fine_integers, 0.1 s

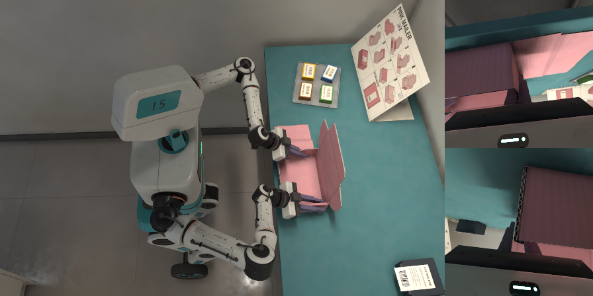R 576 -121 924, 85 1 -52, -1 100 0, 23. L 540 109 905, 73 2 -68, -2 100 1, 2. Base. Camera 275 -613 2329, -4 47 -88, 100 -1 -5
57596,-12098,92437,-131,21164,98,2293,53997,10871,90471,-120,23247,217,244,0,0,0

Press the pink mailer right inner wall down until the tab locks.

57694,-12081,92345,-164,21134,43,2293,53845,10853,89179,85,23198,323,0,-3,5,3
